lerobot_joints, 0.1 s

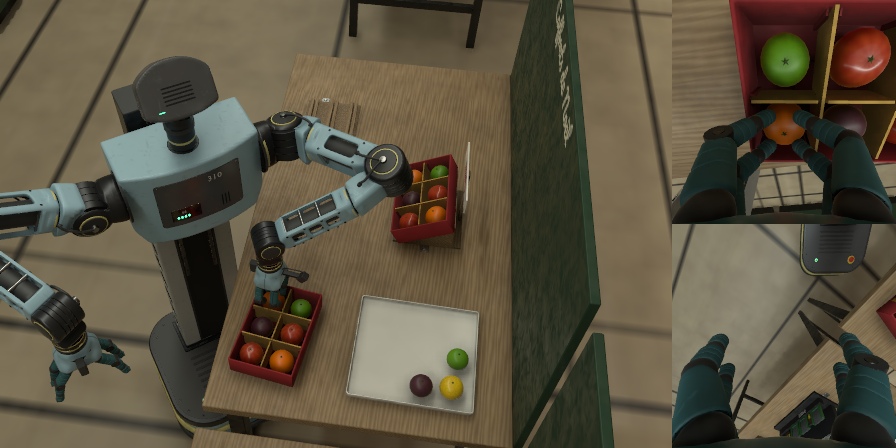R joints -3 119 11 117 -61 83 119, 386 -352 238, 0 0 -100, 0 100 0, 112, tips 19 -66 131, 19 66 131, -19 66 131, -19 -66 131. L joints 104 34 -118 138 -97 68 57, 277 87 56, 0 0 -100, 71 -71 0, 16, tips 19 16 130, 19 -16 130, -19 -16 130, -19 17 131. Torso joints 699. Base. Camera 1198 -250 1581, -54 30 -79, 47 88 1
{"right_j1.pos": -3.3, "right_j2.pos": 118.8, "right_j3.pos": 10.8, "right_j4.pos": 116.6, "right_j5.pos": -61.2, "right_j6.pos": 83.1, "right_j7.pos": 118.5, "right_grip.pos": 100, "right_thumb_x.pos": 18.6, "right_thumb_y.pos": -65.9, "right_thumb_z.pos": 131.2, "right_index_x.pos": 18.6, "right_index_y.pos": 65.8, "right_index_z.pos": 131.2, "right_middle_x.pos": -18.6, "right_middle_y.pos": 65.8, "right_middle_z.pos": 131.2, "right_ring_x.pos": -18.6, "right_ring_y.pos": -65.7, "right_ring_z.pos": 131.2, "left_j1.pos": 104.1, "left_j2.pos": 33.9, "left_j3.pos": -117.6, "left_j4.pos": 137.7, "left_j5.pos": -96.6, "left_j6.pos": 68.2, "left_j7.pos": 57.3, "left_grip.pos": 15, "left_thumb_x.pos": 18.6, "left_thumb_y.pos": 16.5, "left_thumb_z.pos": 129.7, "left_index_x.pos": 18.6, "left_index_y.pos": -16.2, "left_index_z.pos": 130.4, "left_middle_x.pos": -18.6, "left_middle_y.pos": -16.3, "left_middle_z.pos": 130.1, "left_ring_x.pos": -18.6, "left_ring_y.pos": 17.3, "left_ring_z.pos": 130.8, "t1.pos": 698.9, "forward.pos": 0.0, "left.pos": 0.0, "turn_left.pos": 0.0}

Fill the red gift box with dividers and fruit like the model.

{"right_j1.pos": -3.3, "right_j2.pos": 118.8, "right_j3.pos": 10.8, "right_j4.pos": 116.5, "right_j5.pos": -61.2, "right_j6.pos": 83.1, "right_j7.pos": 118.5, "right_grip.pos": 100, "right_thumb_x.pos": 18.6, "right_thumb_y.pos": -65.8, "right_thumb_z.pos": 131.2, "right_index_x.pos": 18.6, "right_index_y.pos": 65.7, "right_index_z.pos": 131.2, "right_middle_x.pos": -18.6, "right_middle_y.pos": 65.7, "right_middle_z.pos": 131.2, "right_ring_x.pos": -18.6, "right_ring_y.pos": -65.7, "right_ring_z.pos": 131.2, "left_j1.pos": 103.8, "left_j2.pos": 33.3, "left_j3.pos": -117.5, "left_j4.pos": 137.5, "left_j5.pos": -96.7, "left_j6.pos": 68.1, "left_j7.pos": 57.9, "left_grip.pos": 1, "left_thumb_x.pos": 18.5, "left_thumb_y.pos": 11.2, "left_thumb_z.pos": 127.8, "left_index_x.pos": 18.6, "left_index_y.pos": -4.9, "left_index_z.pos": 125.8, "left_middle_x.pos": -18.6, "left_middle_y.pos": -5.5, "left_middle_z.pos": 125.8, "left_ring_x.pos": -18.6, "left_ring_y.pos": 4.3, "left_ring_z.pos": 126.0, "t1.pos": 698.7, "forward.pos": 0.1, "left.pos": 0.0, "turn_left.pos": 0.0}
